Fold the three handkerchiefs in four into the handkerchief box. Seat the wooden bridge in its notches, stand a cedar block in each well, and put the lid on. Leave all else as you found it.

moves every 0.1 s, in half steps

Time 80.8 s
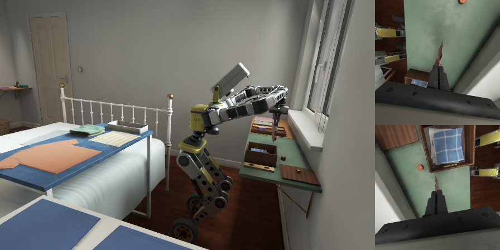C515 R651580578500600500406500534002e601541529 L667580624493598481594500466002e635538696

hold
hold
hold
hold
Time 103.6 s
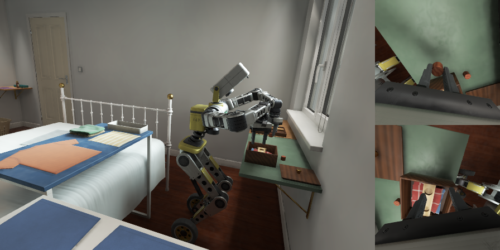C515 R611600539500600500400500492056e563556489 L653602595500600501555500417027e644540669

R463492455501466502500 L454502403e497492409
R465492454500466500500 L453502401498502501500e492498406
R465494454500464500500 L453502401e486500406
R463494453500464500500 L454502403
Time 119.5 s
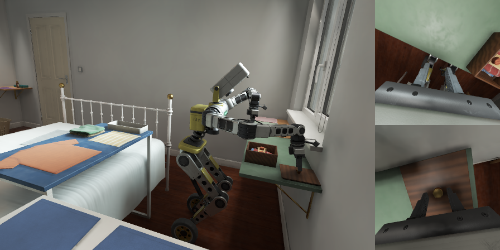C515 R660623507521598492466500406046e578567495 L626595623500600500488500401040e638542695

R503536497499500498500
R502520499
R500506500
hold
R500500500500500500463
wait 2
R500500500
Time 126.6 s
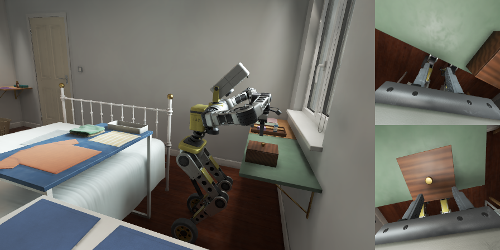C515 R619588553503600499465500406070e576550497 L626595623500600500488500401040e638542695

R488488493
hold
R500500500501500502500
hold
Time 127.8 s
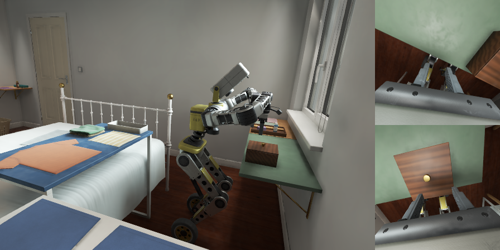C515 R618587553500600500465500406070e576550497 L626595623500600500488500401040e638542695

hold
hold
hold
hold
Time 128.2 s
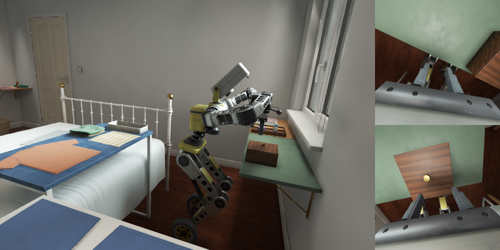C515 R618587553500600500465500406070e576550497 L626595623500600500488500401040e638542695

done
